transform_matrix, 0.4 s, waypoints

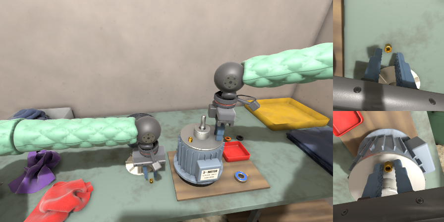R 504 -368 208, 0 0 -100, -89 45 0, 21. L 555 -127 48, 0 0 -100, 22 98 0, 23. Camera 146 -37 567, 81 -31 -50, -36 -93 0
right matrix: -0.454 -0.891 0.001 0.504 -0.891 0.454 0.001 -0.368 -0.002 0.000 -1.000 0.208; gripper: 0.021
left matrix: -0.975 0.221 -0.003 0.555 0.221 0.975 0.001 -0.127 0.003 0.001 -1.000 0.048; gripper: 0.023

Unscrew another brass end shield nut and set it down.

right matrix: -0.982 -0.191 0.000 0.504 -0.191 0.982 0.002 -0.367 0.000 0.002 -1.000 0.208
left matrix: -0.975 0.221 -0.003 0.555 0.221 0.975 0.002 -0.127 0.004 0.001 -1.000 0.047
